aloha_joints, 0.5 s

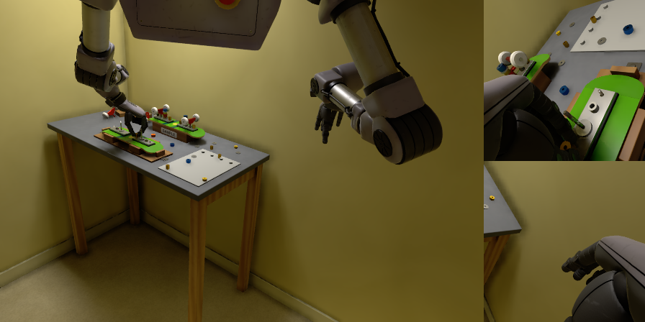R joints -36 30 139 9 -65 24, 306 -329 1006, 0 0 -100, 100 0 0, 96, tips 15 -12 123, 26 105 124, 5 106 125, -16 106 122, -40 102 103. L joints 26 20 54 55 -74 -83, 523 365 846, 0 1 -100, -46 89 1, 5, tips 16 -37 124, 21 -56 125, 5 -57 124, -11 -40 58, -27 -38 54. Torso joints 764. Base. Camera -693 -130 1348, 90 4 -43, 9 -99 8
[0.457, 0.355, 0.941, 0.958, -1.291, -1.440, 0.05, 0.016, -0.037, 0.124, 0.021, -0.056, 0.125, 0.005, -0.057, 0.124, -0.011, -0.040, 0.058, -0.027, -0.038, 0.054, -0.623, 0.516, 2.429, 0.162, -1.127, 0.426, 1.00, 0.015, -0.012, 0.123, 0.026, 0.105, 0.124, 0.005, 0.106, 0.125, -0.016, 0.106, 0.122, -0.040, 0.102, 0.103, 0.764, 0.000, 0.000, 0.000]

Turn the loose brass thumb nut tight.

[0.561, 0.348, 0.779, 0.957, -1.374, -1.631, 0.00, 0.015, -0.051, 0.119, 0.021, -0.050, 0.123, 0.005, -0.051, 0.121, -0.012, -0.043, 0.056, -0.027, -0.040, 0.051, -0.622, 0.516, 2.429, 0.164, -1.129, 0.426, 1.00, 0.015, -0.012, 0.123, 0.026, 0.105, 0.124, 0.005, 0.106, 0.125, -0.016, 0.106, 0.122, -0.040, 0.102, 0.103, 0.764, 0.000, 0.000, 0.000]
